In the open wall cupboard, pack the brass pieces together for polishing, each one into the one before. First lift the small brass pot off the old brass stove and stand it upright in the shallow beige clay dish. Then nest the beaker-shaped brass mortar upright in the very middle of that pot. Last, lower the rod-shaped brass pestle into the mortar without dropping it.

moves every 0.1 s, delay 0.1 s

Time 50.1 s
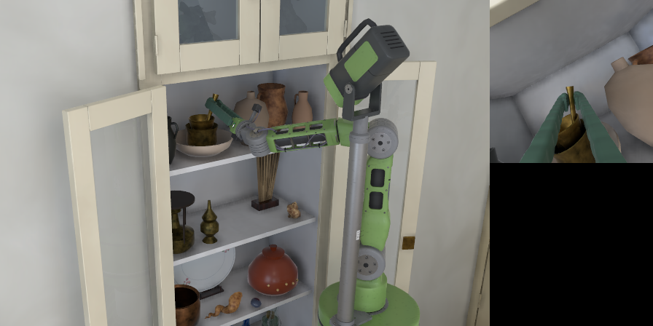C520 R476635766450484585577536552015e611638674

hold
hold
hold
hold
hold
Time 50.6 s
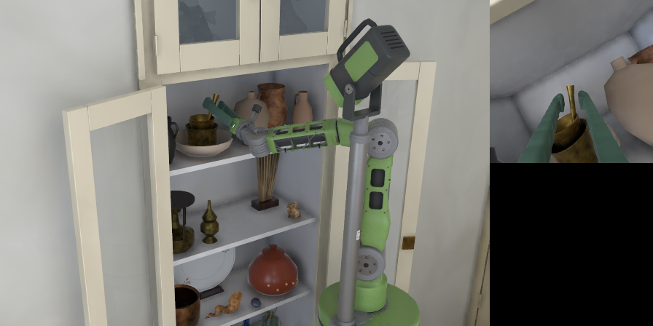C520 R476636766450484585577536552040e610638674

hold
hold
R505501492
R510501483
R519499476
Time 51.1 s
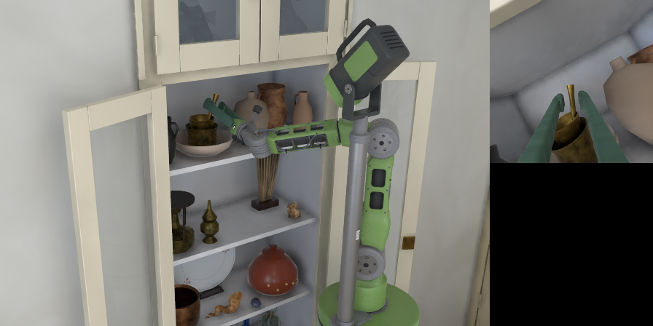C520 R477636764450484585577536552040e612638674

R525498472500500500540
R535495472499500500540
R542492474499500500540
R543491477500500500540
R539492479500501500540
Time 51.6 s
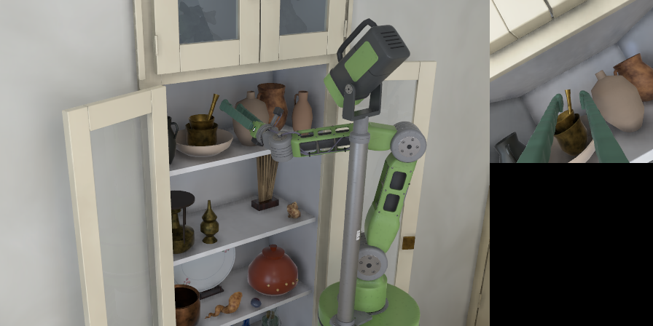C520 R495634749450484585577537552050e630640673

R530494484500501500540
R520495489500501500537
R510498495
hold
hold
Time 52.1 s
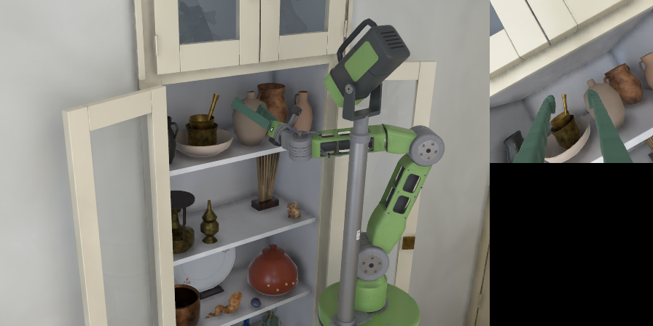C520 R507631742450484585577537552095e645644676

hold
hold
hold
hold
hold
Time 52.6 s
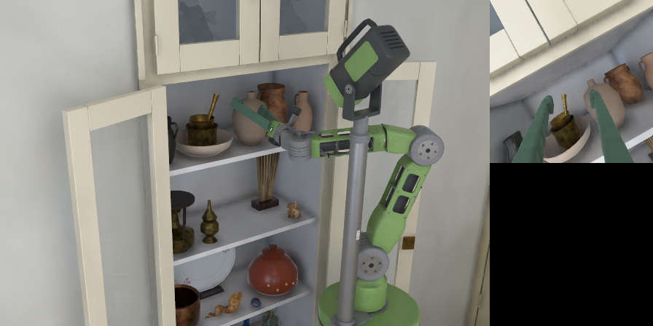C520 R507631742451484585577537552100e644644676

hold
hold
hold
hold
hold
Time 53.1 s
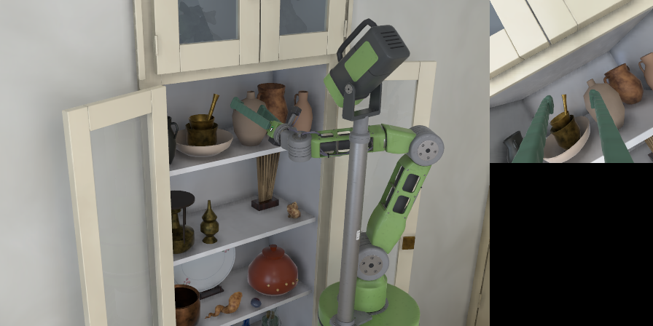C520 R507631742451484585577537552100e644644676

hold
hold
hold
hold
hold
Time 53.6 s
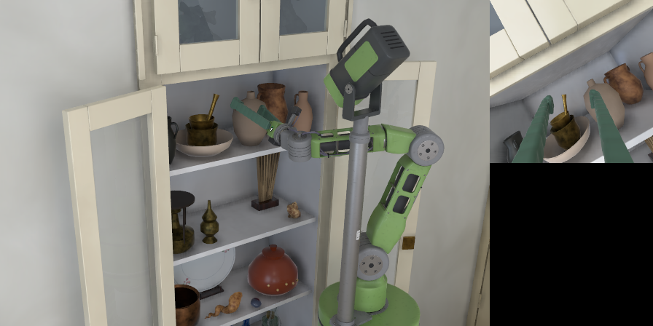C520 R507631742451484585577537552100e644644676

done
